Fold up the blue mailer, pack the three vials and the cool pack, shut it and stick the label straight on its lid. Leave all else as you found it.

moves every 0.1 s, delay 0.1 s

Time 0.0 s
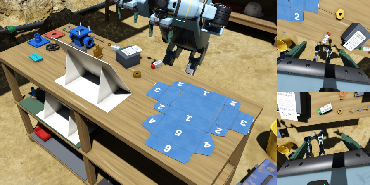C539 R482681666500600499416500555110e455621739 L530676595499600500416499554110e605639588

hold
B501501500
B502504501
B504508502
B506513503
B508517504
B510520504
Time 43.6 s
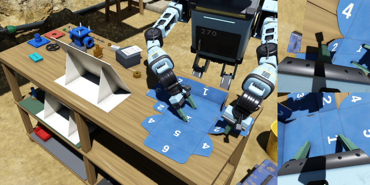C539 R564724494555576466447500415095e521673588 L600722463479597513418475552000e650658521

L475485515
L476492515e495488502
L476499515
L477505514
L478510513
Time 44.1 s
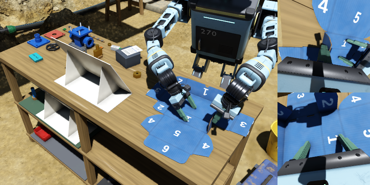C539 R564724494556576465447500415095e520673588 L586715472477596514419473552000e648651522

L482515511
L485518508498500498500
L489519505495500493500
L493519503494500491500
L496518501
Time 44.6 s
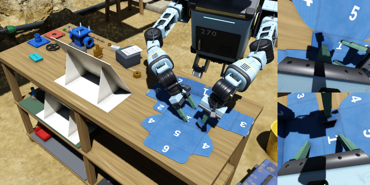C539 R564724494555576465447500415095e520673588 L577722478482598511418479553000e640655525

L499515499499500498500
hold
hold
R484497507507511503474 L500511499
R468483511513523504462
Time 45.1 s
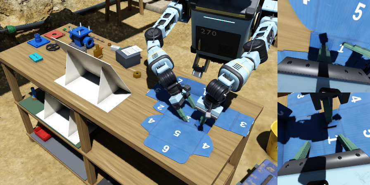C539 R564724494556576465447500415095e521673588 L576725478487599508417485553000e636658528

R461480511514529504500e473467513
R467491511515529503471e483471508
R469500511515529503500
R469502512515529503488
R469502513515529504500
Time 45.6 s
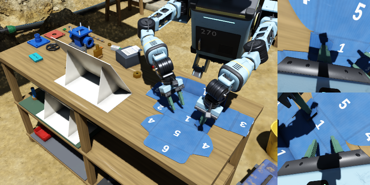C539 R547719500532588464413512452046e509660593 L576725478487599508417484553000e636657527

R469503513515529504489
R470503513515528503500e501486499
R469502513515528503488
R470501514515528503500
R471503515515529503489
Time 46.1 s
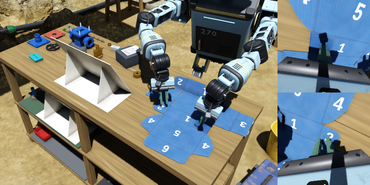C539 R531719508510597479401512508011e508653593 L576725478487599508417484553000e636657527

R470502514514529504500
R473501513513526503500
R484501508509516502500
hold
hold
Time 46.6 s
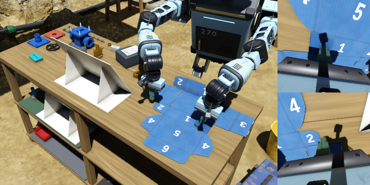C539 R517719516500600500416500554000e511652591 L576725478487599508417484553000e636657527

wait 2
R499502498
R499503497
R499503496
R499502497
hold
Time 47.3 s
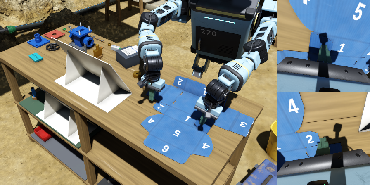C539 R517719515499600500416499554000e512652590 L576725478487599508417484553000e636657527

hold
R501513500e500503501 L501512499
R503523501e501507500
R502522501
R501515498 L500512499
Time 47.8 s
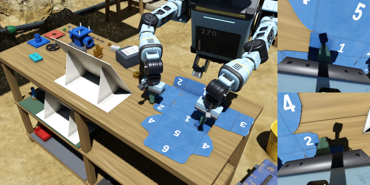C539 R518725516499600500416499554000e512653590 L576725478487599508417484553000e636657527

R505507495 L499512500
R509503492 L497512501
R509498492500500499500
R505492494
R507483493
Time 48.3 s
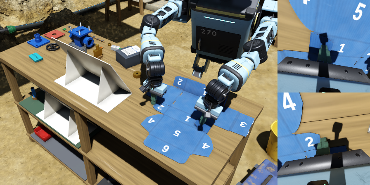C539 R519726515499600501416498555000e514655589 L576725478487599508417485553000e636657528

R510478491
R514477489
R515481489
R501498498497499495500e492496506 L497512501501501501500
R484517509495500492500
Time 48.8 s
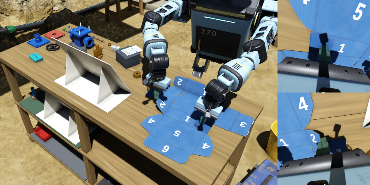C539 R523714512499600500416499554000e516650587 L576725478487599508417485553000e635658528

R483530510495500491500
R493531503495500492500
R505518495494500492500 L500512500
R512500490494500491500 L501512499
R514485488495500492500
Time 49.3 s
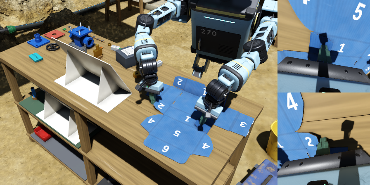C539 R520726514515598490418518554000e507657595 L576725478487599508417484553000e636657528

R516478487496500493500
R521477484
R525483482e514489487
R525490482
R524496482500500500500
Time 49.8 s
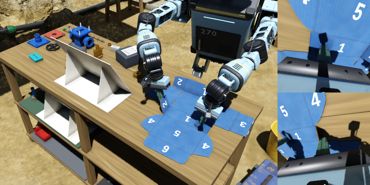C539 R530715508523596485419527552000e510654592 L576725478486599508417484553000e636658528

R523503482 L501512499
R521509483
R518514486
R516518488
R512520491504500505500
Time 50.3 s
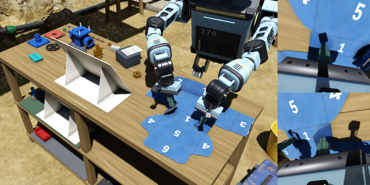C539 R542718500523596485419527552000e521656584 L576725478486599508417484553000e636658527

R508519493507500510500
R504516495505500508500
R501514497
R498509499
hold
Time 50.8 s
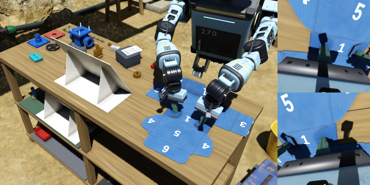C539 R546724498513599491417516554000e534659578 L576725478486599508417484553000e636658528

hold
L501506500500501498500
L501499501499501498525
L501496506497500499500e517480490
L502495511495500500500
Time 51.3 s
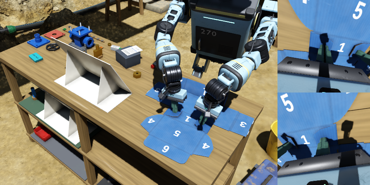C539 R546724498513599492417516554000e533659578 L576725479488599507417486554010e637657527

L503495513495500500500
L503496514495499500500
L502496515494499501540
L500500523492500501540
L498504532489500501540e510479499
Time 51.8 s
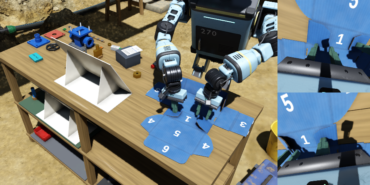C539 R546724498513599492417516554000e534659578 L577721488487599494416492554046e649643522

R491496505501500501500 L496508531489500500537e503487501
R482479513501500502500 L495512523492500500500e499498501
R482469520499495502500e460473519 L496515513495499500500e497507500
R493474525497488502500e461474523 L498515506e497510501
R501481528496483502500 L501513502
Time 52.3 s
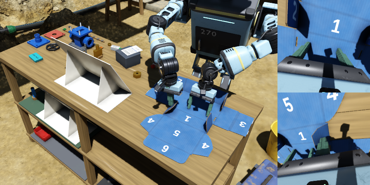C539 R540715504511599491414514549000e523653583 L575726499486597479416500554089e650639522

R503485529495482502500
R504486529495482501500
R505487529496482501500
R509489532496483503500e479486524
R514492537495483504500e480486525
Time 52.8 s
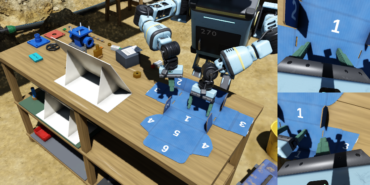C539 R542707521510598485402513516000e506644597 L575726499485597478416499554089e651639522

R519495542494483504500e482489524
R522499545494484504500e484493523
R523499545495484505500e487494520
R523500545495484505500e490494517
R521505541495484505500e493495513
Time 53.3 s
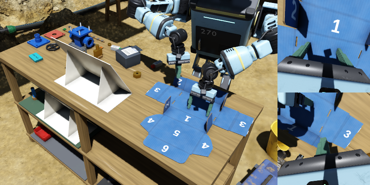C539 R553705545507597476401503484000e496638609 L575726499485597479416499554089e651639522

R516510533495484505500
R508523521496485505500
R501535509497486505500
R498528501498490504500
R498513499
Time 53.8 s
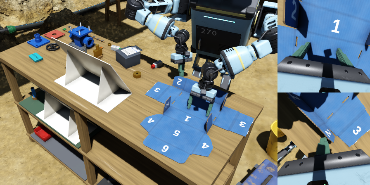C539 R559716558504595470410491458000e493641613 L575726499485597478416499554089e650639522

hold
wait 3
R499500499
R498499499
hold
hold
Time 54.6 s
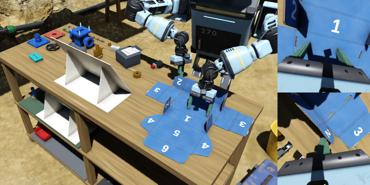C539 R558717558504595469410490457000e493643613 L575726499485597479416499554089e650639522

R485501487502493500500
R472502475504487500500
R475504468505485500500e502498496
R486506466504484500500e509501484
R499507466503484499500e513505478
